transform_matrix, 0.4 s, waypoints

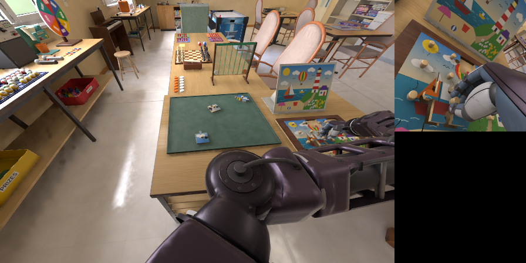R -218 -679 55, -3 -1 -100, 23 -97 0, 5, tips 12 29 104, 20 48 105, 5 46 105, -8 35 51, -18 33 47. Base. Head -60 48. Camera 87 -72 509, 34 -58 -74, -87 -50 0
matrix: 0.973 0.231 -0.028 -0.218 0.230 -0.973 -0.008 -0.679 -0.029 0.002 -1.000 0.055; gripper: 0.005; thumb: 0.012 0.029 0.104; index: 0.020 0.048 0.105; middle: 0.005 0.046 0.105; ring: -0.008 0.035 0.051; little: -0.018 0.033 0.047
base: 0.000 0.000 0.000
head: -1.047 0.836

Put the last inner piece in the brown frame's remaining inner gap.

matrix: 0.973 0.227 -0.032 -0.218 0.227 -0.974 -0.009 -0.679 -0.033 0.001 -0.999 0.044; gripper: 0.000; thumb: 0.013 0.033 0.103; index: 0.020 0.045 0.104; middle: 0.005 0.045 0.105; little: -0.018 0.033 0.046
base: 0.000 0.000 -0.001
head: -1.042 0.837
